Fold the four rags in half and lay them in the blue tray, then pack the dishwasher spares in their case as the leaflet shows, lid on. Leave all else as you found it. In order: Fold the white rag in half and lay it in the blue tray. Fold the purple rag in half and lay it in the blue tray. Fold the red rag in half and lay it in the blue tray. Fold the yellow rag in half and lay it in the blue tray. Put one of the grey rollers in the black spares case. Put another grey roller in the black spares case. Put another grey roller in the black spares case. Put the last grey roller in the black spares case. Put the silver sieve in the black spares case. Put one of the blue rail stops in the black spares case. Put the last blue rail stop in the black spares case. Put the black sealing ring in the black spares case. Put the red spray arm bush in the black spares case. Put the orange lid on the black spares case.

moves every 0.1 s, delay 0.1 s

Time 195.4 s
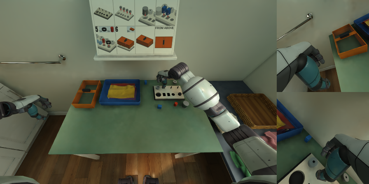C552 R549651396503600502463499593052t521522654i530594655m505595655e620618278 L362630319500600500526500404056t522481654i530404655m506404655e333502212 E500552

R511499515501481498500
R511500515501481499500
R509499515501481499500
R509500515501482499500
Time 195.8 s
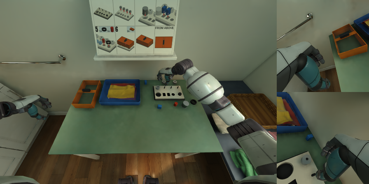C552 R553651403505600504439500579052t521522654i530594655m505595655e623612284 L362630319500600500526500404056t522481654i530404655m506404655e333502212 E500552

R508500515502482499500
R508502515501481499500
R507503515501481499500
R506504516501482500500
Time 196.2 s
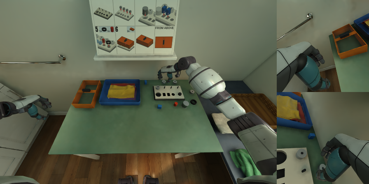C552 R556651409506600508420500560052t521522654i530594655m505595655e621608290 L362630319500600500526500404056t522481654i530404655m506404655e333502212 E500552

R505508514501483500500
R505511512501486499500
R503513508501490499500
R502514505501494499500
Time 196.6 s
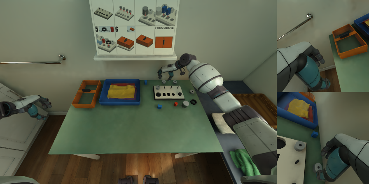C552 R558654414505599511409500541052t521522654i530594655m505595655e617606296 L362630319500600500526500404056t522481654i530404655m506404655e333502212 E500552

R502511502
R501508501500499500500
hold
hold
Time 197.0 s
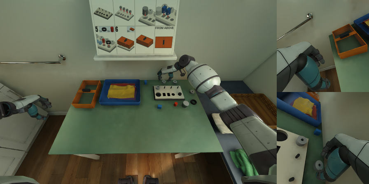C552 R559659415504599511407500537052t521522654i530594655m505595655e615607296 L362630319500600500526500404056t522481654i530404655m506404655e333502212 E500552

hold
hold
R500503500
R500506499
R500510499
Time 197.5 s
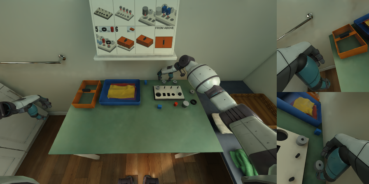C552 R559659415505599511407500537052t521522654i530594655m505595655e615607296 L362630319500600500526500404056t522481654i530404655m506404655e333502212 E500552

R500511499
R500511499
R500509499
R500507499
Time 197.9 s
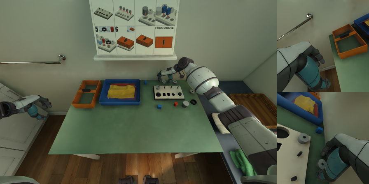C552 R559664415504599511407500537052t521522654i530594655m505595655e614608296 L362630319500600500526500404056t522481654i530404655m506404655e333502212 E500552

R500505500
hold
hold
Ri499500500
